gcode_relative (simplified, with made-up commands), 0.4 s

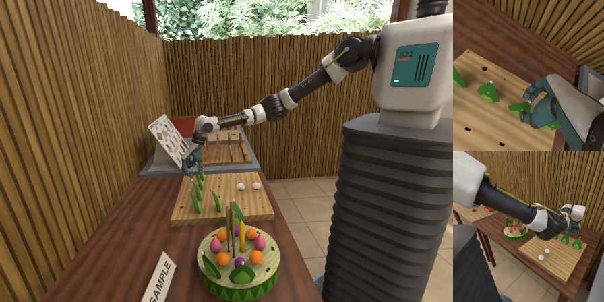R 395 -644 75, -9 31 -95, 74 -62 -28, 26, tips 15 26 125, 24 67 126, 6 67 125, -10 40 66, -22 39 59. Base. Camera 888 131 493, -62 -71 -33, -74 67 -4

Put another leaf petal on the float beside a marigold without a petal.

G91 G1 X-5.6 Y4.6 Z-22.6 A-0.3 B0.1 C0.0 S15.4
M100 (thumb) 0.1 5.0 0.0
M100 (index) 0.0 -6.4 0.0
M100 (middle) 0.0 -5.6 0.0
